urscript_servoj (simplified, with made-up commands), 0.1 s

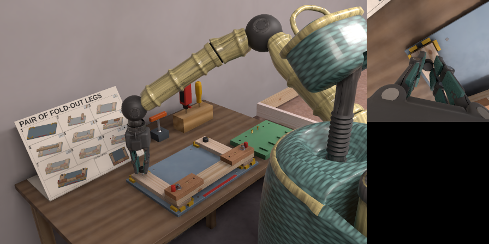R joints 124 0 52 90 131 60 100, 709 186 71, 0 0 -100, -56 -83 0, 20. Torso joints 504. Camera -418 644 862, 77 -44 -46, -52 -85 -5
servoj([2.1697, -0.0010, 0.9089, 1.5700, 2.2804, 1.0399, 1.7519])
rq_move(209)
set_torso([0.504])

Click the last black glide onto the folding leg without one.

servoj([2.1649, -0.0034, 0.9052, 1.5711, 2.2760, 1.0331, 1.7545])
rq_move(234)
